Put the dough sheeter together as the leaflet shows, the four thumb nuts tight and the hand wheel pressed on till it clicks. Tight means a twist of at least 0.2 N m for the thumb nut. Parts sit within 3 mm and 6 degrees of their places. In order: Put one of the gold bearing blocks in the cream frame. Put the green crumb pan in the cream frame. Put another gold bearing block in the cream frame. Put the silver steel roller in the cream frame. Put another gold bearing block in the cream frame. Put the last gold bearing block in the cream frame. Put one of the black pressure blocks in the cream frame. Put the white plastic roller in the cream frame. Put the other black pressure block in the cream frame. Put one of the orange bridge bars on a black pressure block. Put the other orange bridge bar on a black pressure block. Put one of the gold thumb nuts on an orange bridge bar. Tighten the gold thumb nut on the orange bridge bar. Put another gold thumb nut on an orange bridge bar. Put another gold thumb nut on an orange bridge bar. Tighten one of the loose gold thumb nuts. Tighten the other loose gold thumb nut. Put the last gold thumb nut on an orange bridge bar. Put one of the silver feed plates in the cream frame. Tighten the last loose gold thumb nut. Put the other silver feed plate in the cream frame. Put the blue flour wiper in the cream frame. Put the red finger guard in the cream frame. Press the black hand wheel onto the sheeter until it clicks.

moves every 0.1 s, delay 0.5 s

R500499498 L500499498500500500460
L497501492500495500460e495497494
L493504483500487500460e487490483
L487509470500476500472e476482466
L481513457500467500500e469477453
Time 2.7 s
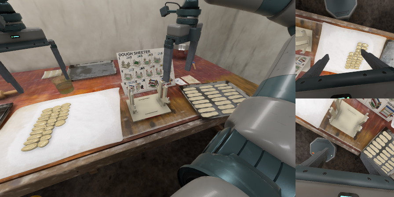C539 R530555360500600500576500566128e610505338 L407557346500600500425500434128e382522270 E458539

L477516449500460499500e465483447
L476517445500457499500
L476518444500455499500
L476518444500455499500
L475518444500455500500
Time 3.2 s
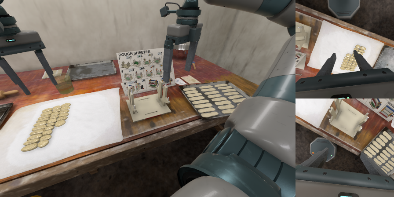C539 R530556359500600500576500565128e610506338 L404560340499600500436500423070e378519265 E458539

L476518444500455499500e474503446
L478516449499459499500
L482514457499465499500
R500499499 L487509470499476500500
L493505483500487500500
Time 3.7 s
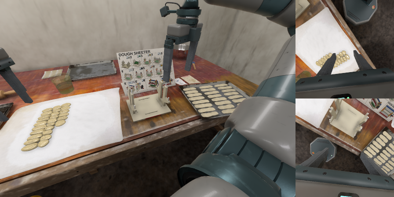C539 R530555360500600500576500566128e611506338 L394567319500600500492500400070e364515243 E458539

L497501492
hold
hold
hold
hold
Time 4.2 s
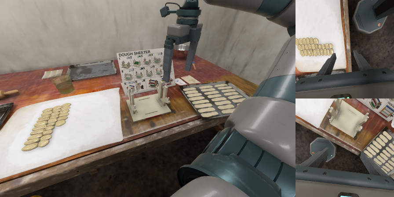C539 R530555360500600500576500566128e611506339 L386573302500600500542500409070e355517224 E458539

hold
L500499498
L500498497
hold
hold
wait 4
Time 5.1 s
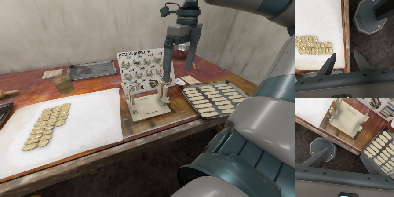C539 R530555360500600500576500566128e611506339 L386573300500600500544500410070e354517222 E458539

R501499499
R502499499501500500500
R503499500501500501500 L500500499
R504498500e504502497
R505498500502500501500e504501496
R506498501502500501500e505502496
R506498501502500501500e506504497
R507499501502501502500e506506497
R507499501502501502500e508506496
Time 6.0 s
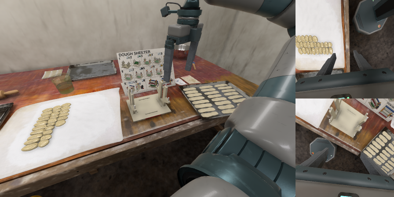C539 R531555360499600501576500566128e611506339 L386573300500600500544500410070e354517222 E458539

R508499502503500502500e508506495
R508499502503500502500e509507495
R509499502503500502500e509509495
R509499502503500502500e509510496
R509500502503500503500e510511495
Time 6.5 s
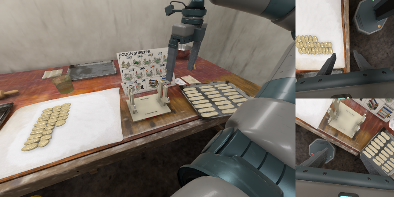C539 R533555361497600503576500565128e614508337 L386573300500600500544500410070e354517222 E458539

R509500503504500503500e510512495
R509501503504500503500e510513495
R509500503504499503500e510514496
R508500503504499503500e509514497
R508501504504499503500e510516497
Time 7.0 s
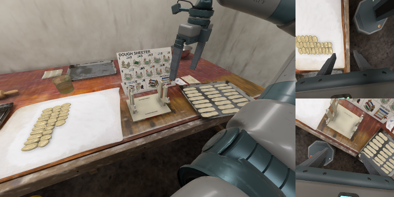C539 R537555362494600507576500565128e618512335 L386573300500600500544500410070e354517222 E458539

R507502504504499503500e508516498
R507502504504498503500e508517498
R505502504505498503500e507519500
R504502504505497503500e507520501
R503502504505497504500e505521502
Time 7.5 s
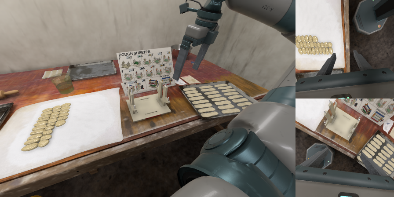C539 R540556364489599512575500566128e623519333 L386573300500600500544500410070e354517222 E458539

R502501505505497504500e504521503
R501501505505497504500e503520503
R499501505506497503500e502520505
R497501504506496503500e500521507
R496500505507496503500e498521509
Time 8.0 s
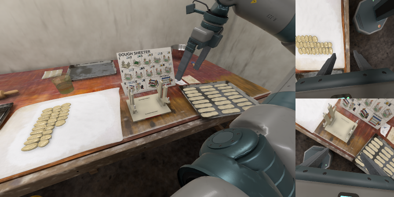C539 R542557367484597518573500568128e626527332 L386573300500600500544500410070e354517222 E458539

R494499505507495503500e496521511
R493498506507495503500e494519512
R491497505507494502500e493519514
R490495505508494502500e493518514
R489494505508494502500e490517516
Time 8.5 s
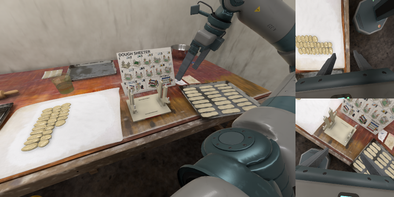C539 R542558369478594524570498571128e628535333 L386573300500600500544500410070e354517222 E458539

R488492505509494502500e489514516
R487491505509494502500e488513517
R485489505510494501500e487510517
R484487505510494501500e487507517
R484486504511494501500e487504516
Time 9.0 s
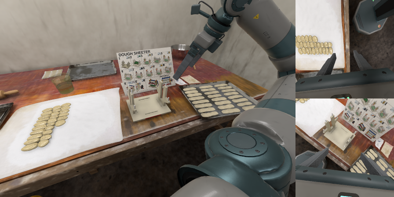C539 R539557372472591532564493576128e627543337 L386573300500600500544500410070e354517222 E458539

R484484503511494501500e486503516
R485483503511494500500e484502516
R484481502511494500500e483499516
R484479502512494499500e483497515
R484478501513494499500e486492513 Le501500501
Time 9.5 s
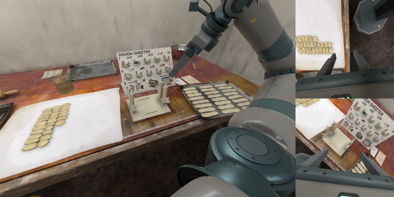C539 R533553375467585541558484580128e622548343 L386573300500600500544500410070e354517222 E458539

R484476500513495499500e485489512
R481475499511496500500e484486513
R470475497506498503500e475479518
R454484495495503506500e465472524
R443496492484509509500e457469527
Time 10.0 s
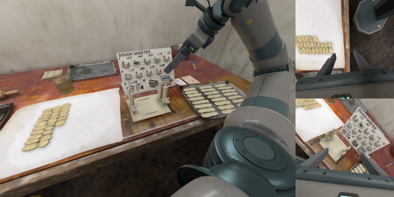C539 R527547377463578551551471581128e616549350 L386574300500600500543500410070e354517222 E458539

R439505489476513510500e451471528
R441511487473516509500e452474525
R445514485472518507500e452476522
R448515484473520505500e453475518
R450515483474521503500e453476516
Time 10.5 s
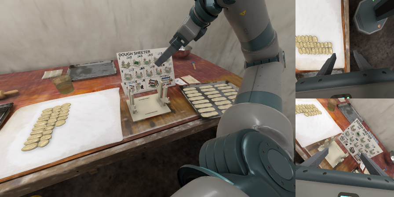C539 R515539377460573555551468580128e608542356 L386573300500600500544500410070e354516222 E458539

R453515482476522501500e453476513
R456515482478523500500e454477511
R459515482480524498500e455478509
R462515482482525497500e456479507
R464515483483525497500e457480504
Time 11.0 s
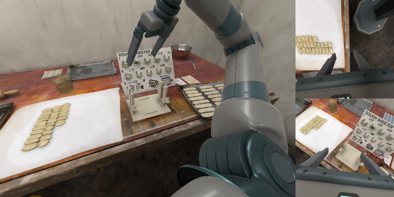C539 R492544372462586534571503570128e589530366 L386573300500600500543500410070e354516222 E458539

R466514484485525496500e459482503
R469514485487524496500e461483501
R472513486489524495500e462484500
R474513486490523495500e464485499
R475512487491523495500e465486498
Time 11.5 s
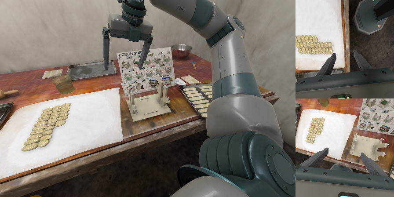C539 R474551365473595517590519538128e571521371 L386573300500600500543500410070e355516222 E458539

R477512488492522495500e467486497
R479511489494521495500e469487496
R481510490495520495500e471489496
R484510491496519495500e473490495
R485509492497518496500e475491495
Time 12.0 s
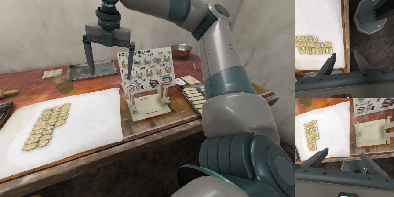C539 R462557360483598507599516502128e555513371 L386573300500600500544500410070e355516222 E458539

R487508493497517496500e477492495
R488507494498515497500e479494496
R490506494498514497500e481494496
R491506495499512497500e482495496
R492504496499511498500e484495496
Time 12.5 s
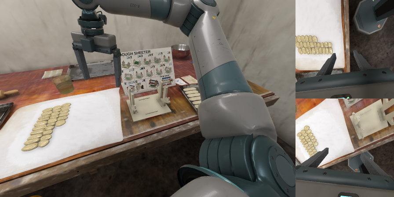C539 R454562356493600502596508472128e542508370 L386573300500600500544500410070e355516222 E458539

R493504496500509498500
R495502497500507499500
R497502497500505499500
R498501498500504499500
hold
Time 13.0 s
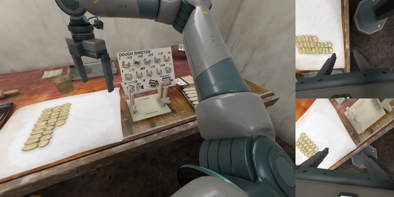C539 R449565354498600500588502452128e535504368 L386573300500600500543500410070e355516222 E458539

hold
hold
hold
hold
hold
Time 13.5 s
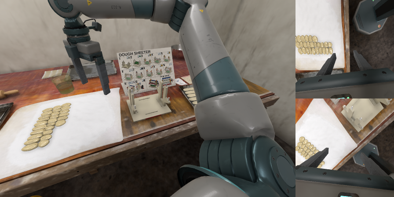C539 R447566353500600500583500444128e531503367 L386573300500600500544500410070e355516222 E458539

R501499499
R502498499
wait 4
E507501
E529502
E562505
E595508
E618510
E623510
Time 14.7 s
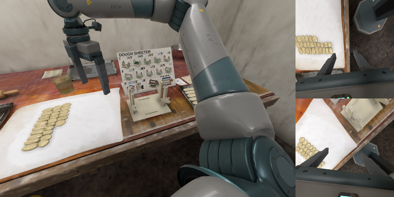C539 R447566353500600500583500444128e531503366 L386573300500600500544500410070e355516222 E458539

E608509
E576506
hold
hold
hold
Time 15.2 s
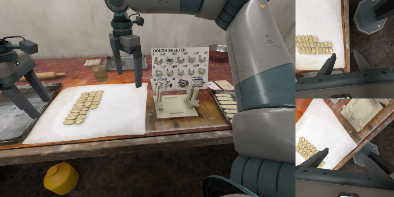C540 R488565364500600500561500420128e572502350 L414573333500600500513500401070e359516268 E477540

hold
hold
hold
hold
B501501500
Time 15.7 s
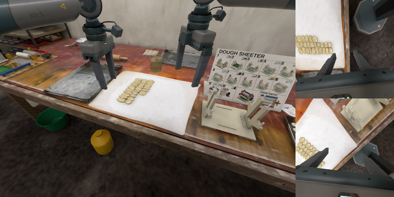C542 R540565358500600500525500403128e612502313 L459572358500600500474500404070e384515319 E500542

B503504501
R499500499 B505509501
B508514502
B512519502
B515524503
B517528504
B519532504
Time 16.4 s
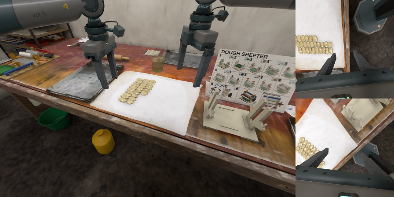C542 R540565358500600500525500403128e612502312 L460572358500600500473500404070e384515320 E500542

R499498498 B522536505
B524541505
B527544506
B529548506
B531551507
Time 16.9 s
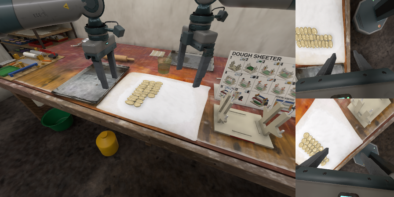C542 R540565358500600500525500403128e614502311 L460572358500600500473500404070e386515319 E500542

B532554507
B534557507
B536559508
B537561508
B538563508
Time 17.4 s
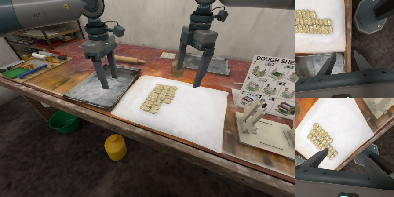C542 R540565358500600500525500403128e615502310 L460572358500600500473500404070e387515319 E500542

B539565508
B540566509
B540567509
B540567509
B540567509
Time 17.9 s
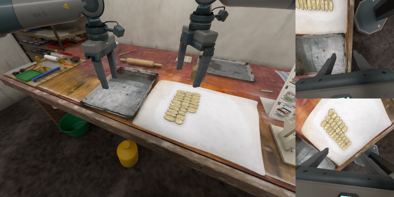C542 R540565358500600500525500403128e615502310 L460572358500600500473500404070e388515318 E500542

B541567509
B540567508
B540566508
B539564508
B538562509
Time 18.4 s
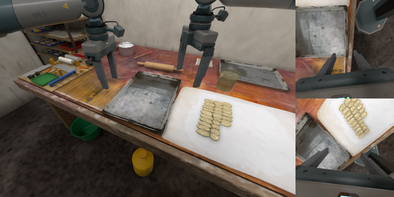C542 R540565358500600500525500403128e616502309 L460572358500600500473500404070e388515318 E500542

B536561508
B535559508
B534556507
B532553507
B530550506
